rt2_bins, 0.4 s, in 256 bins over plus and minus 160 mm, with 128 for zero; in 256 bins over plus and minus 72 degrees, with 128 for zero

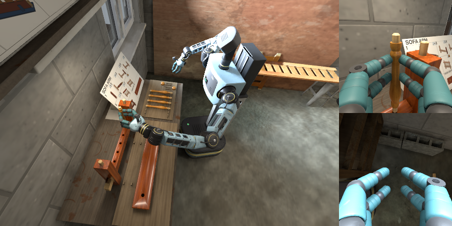R 270 -439 741, 45 0 -89, 0 -100 0, 19, tips 18 -18 131, 19 18 131, -19 17 131, -19 -17 131. L 702 271 1046, 72 -69 0, -69 -72 0, 7, tips 19 12 130, 19 -11 130, -19 -13 131, -19 13 130. Base. Camera 573 805 1742, -14 -59 -80, -99 16 5

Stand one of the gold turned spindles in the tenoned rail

0 128 128 128 128 128 128 211 128 128 128 128 128 128 128 128 128 128 128 128 128 129 122 127 127 128 255 128 128 128 128 128 128 128 128 128 128 128 128 128 128 128
